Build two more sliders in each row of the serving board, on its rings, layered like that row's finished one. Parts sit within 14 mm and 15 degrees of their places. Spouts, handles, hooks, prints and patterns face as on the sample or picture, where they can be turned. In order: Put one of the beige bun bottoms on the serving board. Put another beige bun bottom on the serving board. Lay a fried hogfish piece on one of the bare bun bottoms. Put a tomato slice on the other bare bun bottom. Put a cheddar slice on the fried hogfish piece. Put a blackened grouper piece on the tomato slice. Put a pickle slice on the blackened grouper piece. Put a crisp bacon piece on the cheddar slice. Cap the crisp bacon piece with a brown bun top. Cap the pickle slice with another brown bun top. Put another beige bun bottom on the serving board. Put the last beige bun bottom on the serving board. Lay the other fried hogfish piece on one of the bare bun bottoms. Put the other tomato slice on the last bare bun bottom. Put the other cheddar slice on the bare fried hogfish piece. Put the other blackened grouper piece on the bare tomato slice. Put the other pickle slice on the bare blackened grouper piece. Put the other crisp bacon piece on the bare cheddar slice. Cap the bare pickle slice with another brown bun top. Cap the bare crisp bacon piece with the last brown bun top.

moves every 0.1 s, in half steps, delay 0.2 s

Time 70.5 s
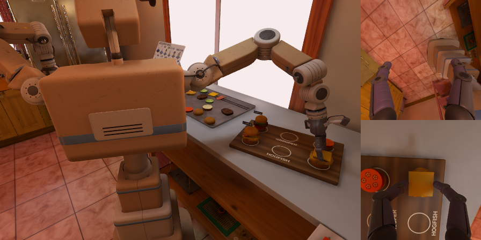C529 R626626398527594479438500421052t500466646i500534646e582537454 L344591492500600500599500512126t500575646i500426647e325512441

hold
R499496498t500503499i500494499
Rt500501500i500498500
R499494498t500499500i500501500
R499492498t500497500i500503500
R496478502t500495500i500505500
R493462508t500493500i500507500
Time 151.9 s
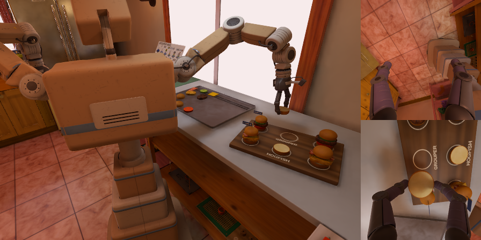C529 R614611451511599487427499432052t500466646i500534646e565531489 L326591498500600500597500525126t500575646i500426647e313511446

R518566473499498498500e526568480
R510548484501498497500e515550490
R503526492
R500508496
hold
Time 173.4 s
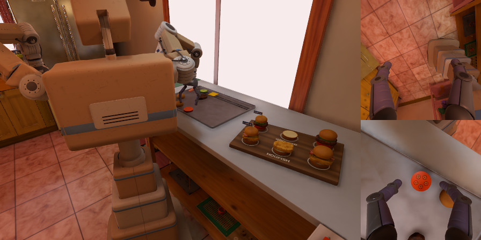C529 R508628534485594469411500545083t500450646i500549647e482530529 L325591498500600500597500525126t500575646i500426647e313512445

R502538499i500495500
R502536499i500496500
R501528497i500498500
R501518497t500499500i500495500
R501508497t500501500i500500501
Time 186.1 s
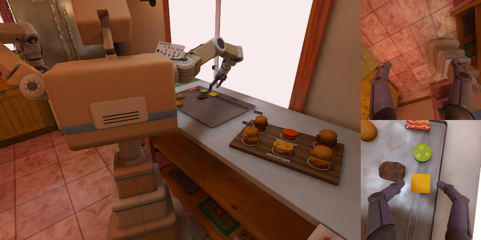C529 R554628587466587535572500569069t500457646i500543646e544549524 L325591499500600500597500525126t500575646i500426647e313512445

R499536498
R499532498
R500524496
R498516496500500500500
R498506496
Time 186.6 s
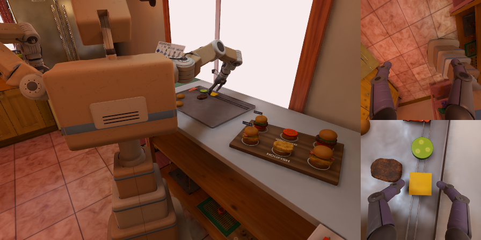C529 R554637587467587536573500568069t500457646i500543646e544555525 L326591499500600500597500525126t500575646i500426647e313512445

hold
hold
hold
Rt500505500i500495500
hold
Rt500505500i500495500
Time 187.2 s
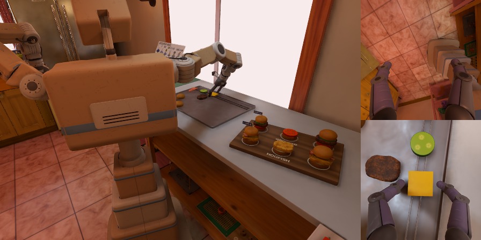C529 R554638587467587536573500568068t500457646i500542646e544556524 L325591499500600500597500525126t500575646i500426647e313512445

Rt500505500i500495500
Rt500505500i500495500
Ri500495500
Rt500503500i500495499
Rt500504500i500493499
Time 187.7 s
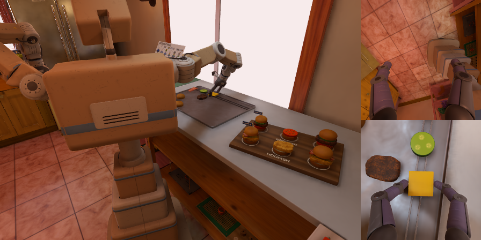C529 R554638587467587536573500568054t500465646i500535647e544556524 L325591499500600500597500525126t500575646i500426647e313512445

R498494496t500505500i500493499
R498482496
R498466496t500505499i500493499
R498444492500502500500
R502430486500506500500
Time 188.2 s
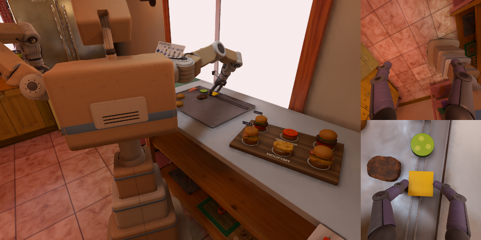C529 R555634587467587536573500568051t500466646i500534646e544554524 L326591499500600500597500525126t500575646i500426647e313512445

R509434464500516500500
R523448442500530500500
R531462431500538500500e466428495
R530476429500538500500e479438486
R528482426498536501500e484450486
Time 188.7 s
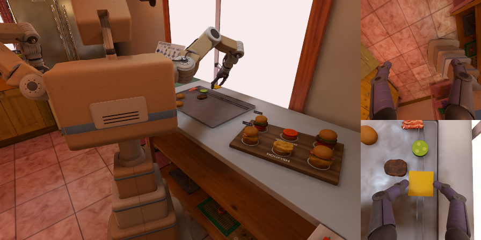C529 R560620575476587543587499549051t500466646i500534646e536535524 L325591498500600500597500525126t500575646i500426647e313511445

R527484429497536499500e483460488
R525484429497536499500
R527484429498538501500
R526484427498538501500
R525484429500536500500
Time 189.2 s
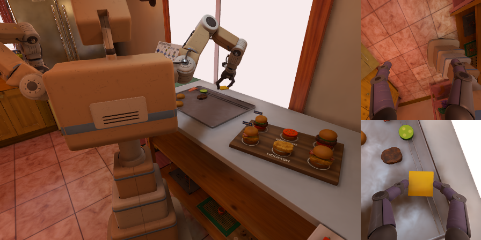C529 R568617558491587548598500519051t500466646i500534646e532523520 L325591499500600500597500525126t500575646i500426647e313511445

R524482428500536500500
R523484429498536501500
R523484429498538501500
R523484429498538501500e497480486
R522482427500538500500
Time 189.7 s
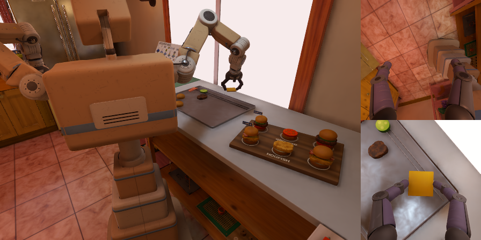C529 R575613539507587548599500485051t500466646i500534646e532518517 L325591498500600500597500525126t500575646i500426647e313511445

R520484428500538500500
R520484428498538501500
R520484428497536499500
R520482428499536498500
R520482428500536500500
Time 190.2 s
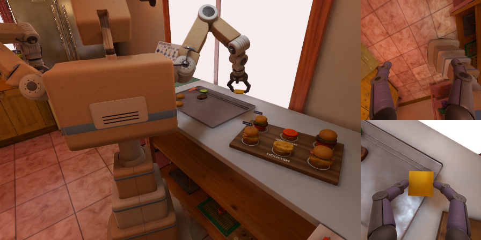C529 R582609517525587542585500448051t500466646i500534646e532514513 L325591498500600500597500525126t500575646i500426647e313511445

R518484424500538500500
R517484427498538501500
R517484427498538501500e503490487
R516484425500538500500e507498492
R515486426500538500500
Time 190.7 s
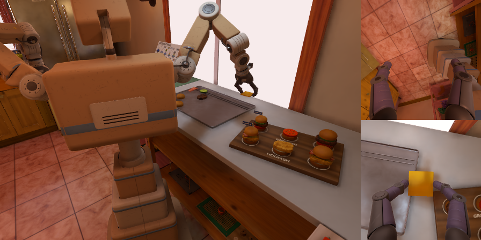C529 R587605499537587532564500424051t500466646i500534646e535511508 L325591498500600500597500525126t500575646i500426647e313511445

R515488426498536501500
R514490424500538500500
R515492426500538500500
R514494424500538500500
R514496424497538499500
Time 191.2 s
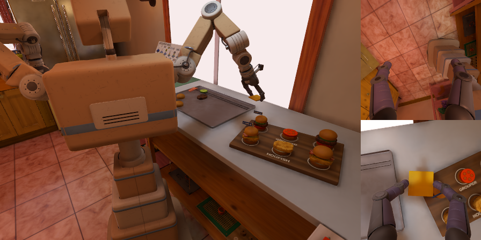C529 R591602479545587517534501406051t500466646i500534646e539512505 L325591498500600500597500525126t500575646i500426647e313512445

R514498424497536499500
R513498422500538500500
R511500423500538500500
R510502421500538500500
R509510424500536500500
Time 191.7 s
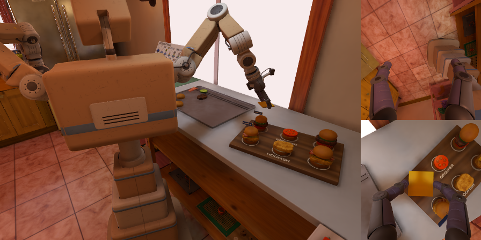C529 R595603456548588498495501400051t500466646i500534646e546514501 L325591498500600500597500525126t500575646i500426647e313512446

R509518424498538501500
R509526420497538499500
R508530422499536498500
R507534420500538500500
R507534423500538500500e545562482
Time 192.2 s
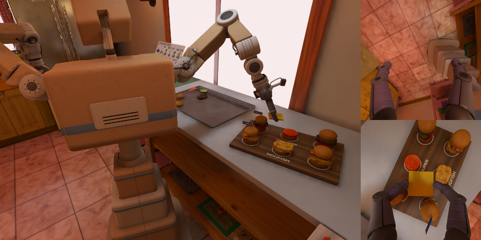C529 R598610434544588482461501408051t500466646i500534646e557522494 L325591498500600500597500525126t500575646i500426647e313512446

R505538428497532499500e544572485
R503542438497528499500e535562480
R502540459500520500500
R500530478500510500500
R499516489499504498500
